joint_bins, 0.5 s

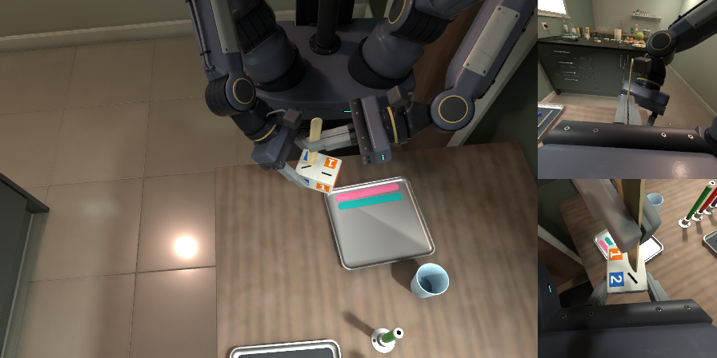R joints -30 17 -26 114 38 41 86, 442 -72 147, 23 60 -76, 93 -36 0, 60. L joints -3 26 14 105 68 50 61, 454 -62 257, 10 -96 -25, -100 -10 -1, 1. Torso joints 414. Camera 831 -107 857, -46 -5 -89, -1 100 -5

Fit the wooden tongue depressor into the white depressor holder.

128 128 128 128 128 128 128 97 132 161 122 68 75 205 151 0 128
